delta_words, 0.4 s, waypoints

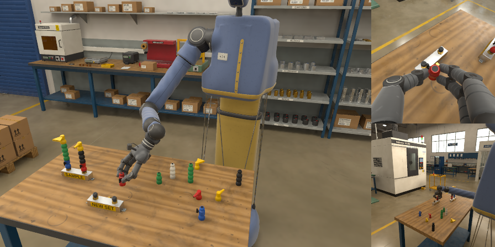R -283 729 1044, -59 76 -28, -44 -1 90, 17, tips 0 -20 175, 15 21 177, -15 19 177. Camera 867, 0 40 92, 100 -1 0

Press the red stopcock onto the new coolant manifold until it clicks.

R left 13 down 5 near 25 ccw 1 tipright 1 close 15t500526488i500474489m500479492
